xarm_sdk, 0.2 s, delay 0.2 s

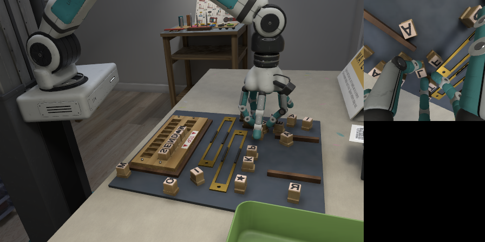R 643 -121 44, -5 -4 -100, -84 54 2, 27, tips 0 -21 146, 112 -36 129, 13 18 147, -13 17 147, -113 -36 129. Base. Camera 523 -822 408, -12 89 -45, 99 8 -10
arm.set_servo_cartesian([642.6, -121.4, 44.0, 178.6, -3.6, -122.3])
arm.set_gripper_position(147)
arm.move_thumb(0.0, -21.4, 146.5)
arm.move_index(112.5, -36.2, 129.4)
arm.move_middle(12.9, 18.0, 146.8)
arm.move_ring(-12.6, 17.4, 146.6)
arm.move_little(-112.6, -36.4, 129.3)
base.move(0.0, 0.0, 0.0)

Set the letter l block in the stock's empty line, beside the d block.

arm.set_servo_cartesian([642.2, -120.9, 37.0, 178.7, -3.6, -122.3])
arm.set_gripper_position(124)
arm.move_thumb(0.0, -19.2, 146.0)
arm.move_index(112.0, -36.0, 129.7)
arm.move_middle(11.4, 16.1, 146.4)
arm.move_ring(-11.2, 15.8, 146.2)
arm.move_little(-112.1, -36.2, 129.6)
